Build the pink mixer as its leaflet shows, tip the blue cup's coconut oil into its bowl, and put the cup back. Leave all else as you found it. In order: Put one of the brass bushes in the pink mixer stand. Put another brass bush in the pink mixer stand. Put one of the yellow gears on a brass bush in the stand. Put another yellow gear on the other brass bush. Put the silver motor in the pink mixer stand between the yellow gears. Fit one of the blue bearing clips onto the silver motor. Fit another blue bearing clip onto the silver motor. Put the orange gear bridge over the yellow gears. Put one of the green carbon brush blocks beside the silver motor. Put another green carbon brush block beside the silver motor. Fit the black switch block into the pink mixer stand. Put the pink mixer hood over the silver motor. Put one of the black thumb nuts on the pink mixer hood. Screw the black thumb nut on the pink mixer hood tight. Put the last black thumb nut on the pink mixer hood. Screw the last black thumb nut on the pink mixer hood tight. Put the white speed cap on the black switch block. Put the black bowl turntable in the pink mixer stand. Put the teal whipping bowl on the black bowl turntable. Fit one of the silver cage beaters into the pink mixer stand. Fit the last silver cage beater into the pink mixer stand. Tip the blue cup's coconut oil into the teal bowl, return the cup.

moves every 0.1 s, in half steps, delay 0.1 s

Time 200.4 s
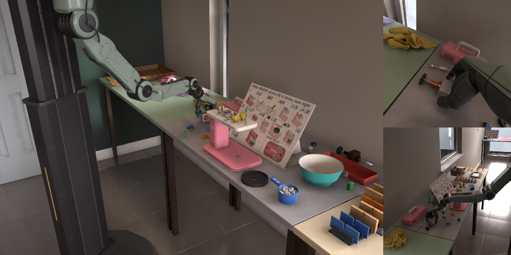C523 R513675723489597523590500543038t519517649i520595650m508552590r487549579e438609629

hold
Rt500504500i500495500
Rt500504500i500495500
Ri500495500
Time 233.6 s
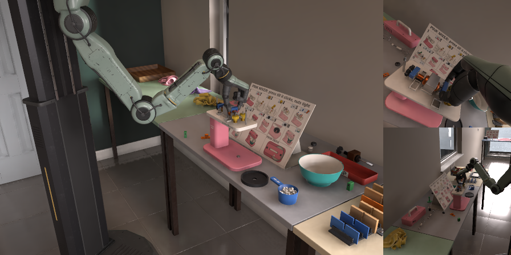C523 R542626606497600505588500547016t521532648i520579650m508554576r486552567e448617582

R500504500
R500504500t500514496
R498506499
R498506499
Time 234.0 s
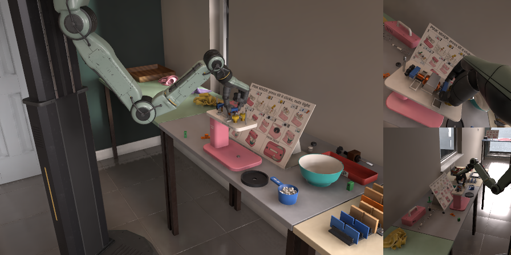C523 R542627606497600506588500547015t521532648i520579650m508554576r486552567e448617582

R500506500
R500506500
hold
R500502500
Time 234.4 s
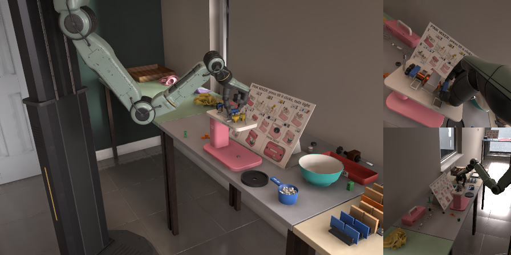C523 R542628606497600506588500547015t520532648i520579650m508554576r486552567e447617582

hold
hold
Rt502518496i503482495m500500501
Rt503528491i505472490
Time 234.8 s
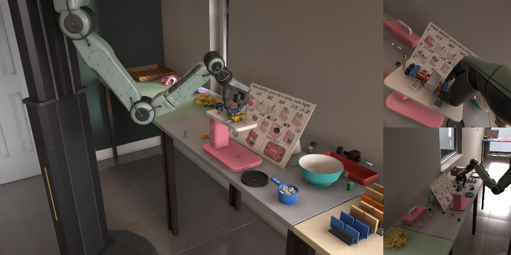C523 R542628606497600506588500547015t520532648i520579650m508554576r486552567e447617582

R498502499t503531489i506469488
R498504499t503532489i506468488
R499506502m500500499
R499506502i499467487
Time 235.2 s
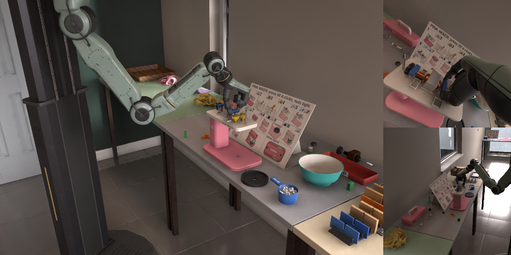C523 R542628605497600506589500546014t521533648i532578650m508554576r486552567e447617582

R496508505t503531489
R496510505
R498514503
R498516503500498503500t505531489
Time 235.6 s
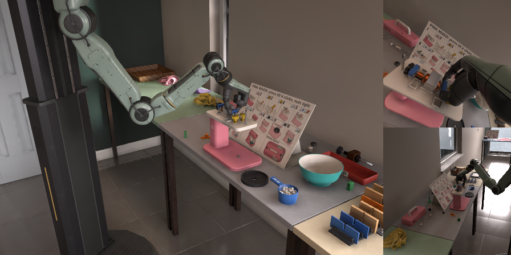C523 R542629605498600506589500546014t521533648i530578650m508554575r486552567e447618582

R498518503
R498520503
R498520503t507531489i497467486
R498524503
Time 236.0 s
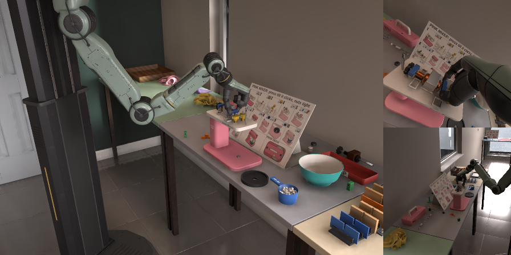C523 R542629606497600506589500546014t522533648i521579650m508554575r486552567e447617582

R498526503i501468487
Rt501532489i506468488
R497526500
R496522505
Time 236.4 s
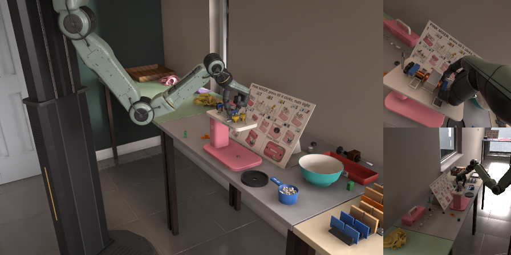C523 R542630606496600506588500547010t520535647i532574649m508554575r486552567e446618582

Rt503530490i494474489
hold
hold
R504508495
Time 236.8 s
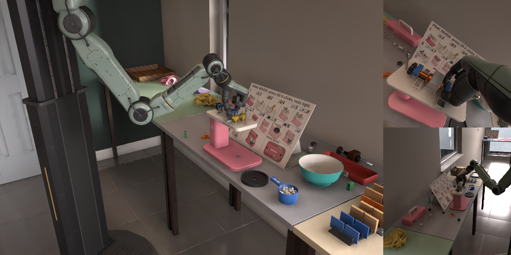C523 R541630607496600506588500548010t516535647i527574649m508554575r486552567e446618582

R501502498500502500500t505523493i499477491
R501502498t502507498i499492497
Rt501499500i501500500
Rt501499500i501500500
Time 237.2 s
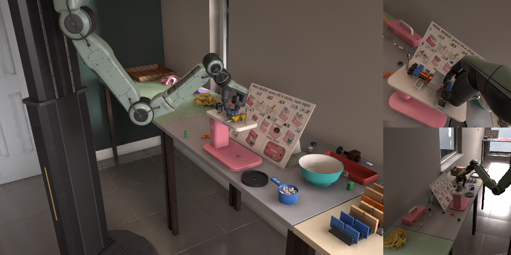C523 R541630607496600506588501547012t515534647i527576650m508554575r486552567e446618583

Rt501499500i501500500
Rt500499500
Rt500497500i499502500
Rt501492501i497508500m500499504r500499503
Rt502492501i494511500m500499507r500499506
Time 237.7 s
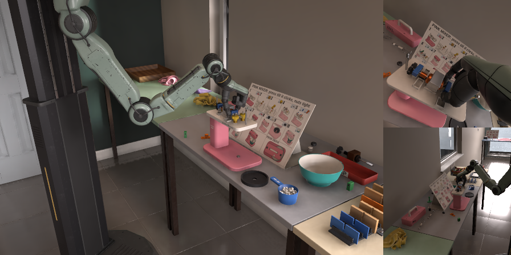C523 R541630607496600506588500547017t516530647i527579650m508553576r486551568e445618582

Rt503495501i494512500m500501508r501499506
Ri493506500m500500507r501499507
Ri497500500m500500507r500499506
Ri499497500m500499505r500498505
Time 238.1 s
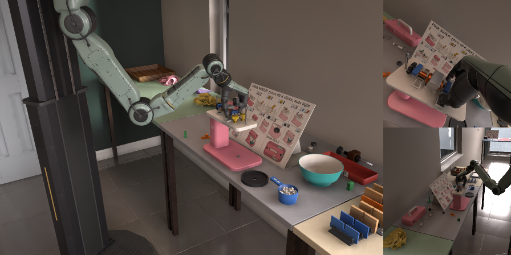C523 R541630607496600506588500547027t519525648i519589650m508553587r486549578e445618582

hold
hold
R500480500m500500501
R500462500t501501500i500498500
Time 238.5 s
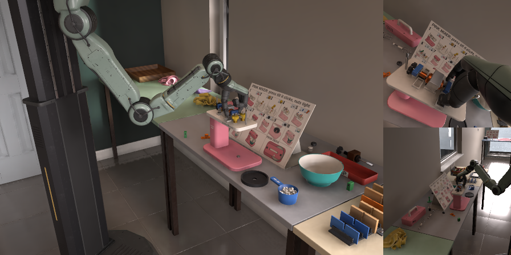C523 R541629607496600506588500547026t519525648i519588650m508552589r487548579e446618583

R502456507t501504500i501495500
R505460519499502502500i500495500
R509468537495504503500t500504500i500496500
R511478557492506504500i500497500
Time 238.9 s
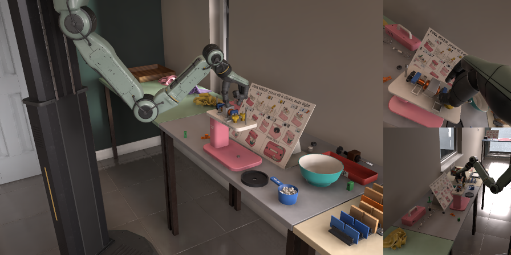C523 R542620611496600505589502545020t520529648i520583650m508552589r487548579e452614585

R509492579491508505500t501513497i502487497m500500497r500501498
R504506595489510504500t500501500i500499500m499500500r500500501
R495520603492510501500m500500501r500500501
R485534603493510499500
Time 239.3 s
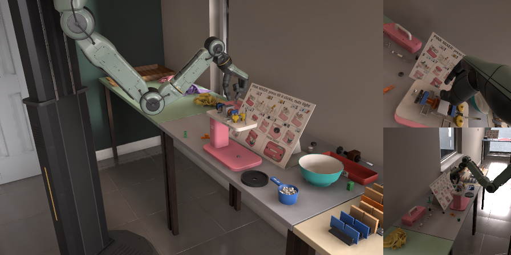C523 R543621631492600498592508538014t520533648i521579650m508552589r487548580e454611597

R471550597493510499500
R461562591494512498500i500501500
R451572578497512495500
R445578563498512496500
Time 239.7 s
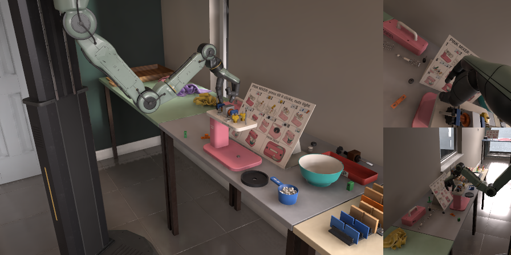C523 R535634651493600494595508529017t519531648i520581650m508552590r487548580e444615606

R440586547501512496500
R438592533502514494500
R438594517506516492500
R442592505508516493500
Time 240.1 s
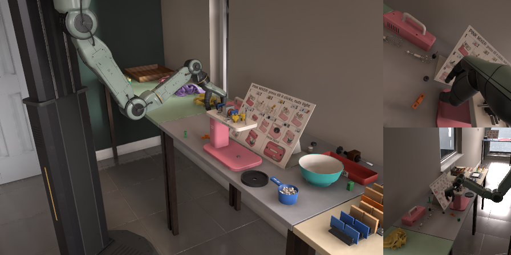C523 R521654659497600496598504519017t519530648i520581650m508552590r487548580e428623604

R454580499508512493500
R470568499507508495500
R483552502
R492536504501502498500
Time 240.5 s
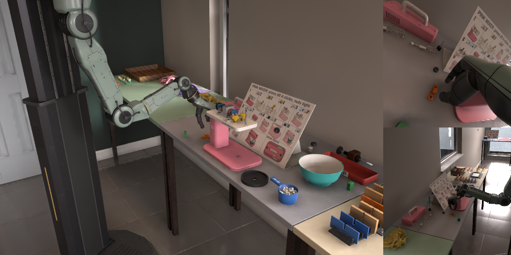C523 R514670659500600500599500512017t519530648i520581650m508552590r487548580e418627599

R497520500
hold
hold
hold
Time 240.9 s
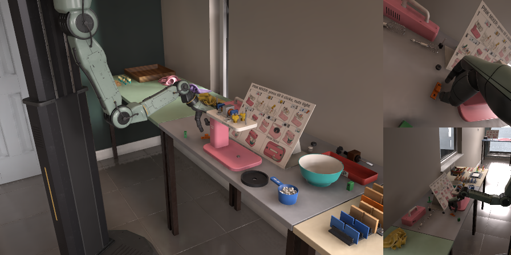C523 R513672659500600500599499512017t519530648i520581650m508552590r487548580e417628598

R498516509
R498532516499502502500
R498534512
R499530504
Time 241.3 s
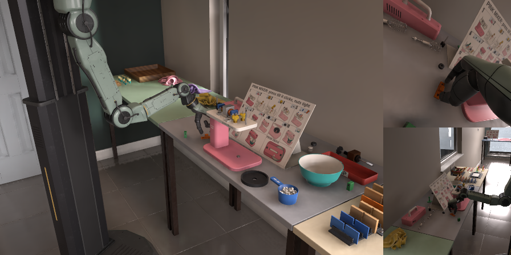C523 R513678662500600500599500511017t519530648i520581650m508552590r487548580e418627599

R500518500
hold
hold
Rt500502500i500499500
Rt500505500i500496500
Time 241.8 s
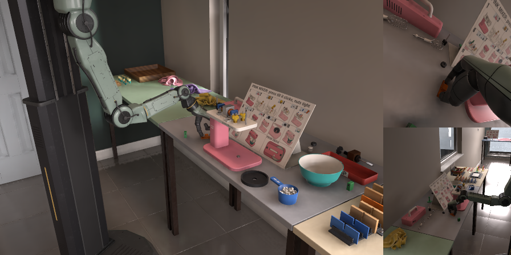C523 R513680662500600500599500511017t519530648i520581650m508552590r487548580e418627599

Ri500496500
Rt500504500i500495500
Rt500504500i501495500
Ri501495500
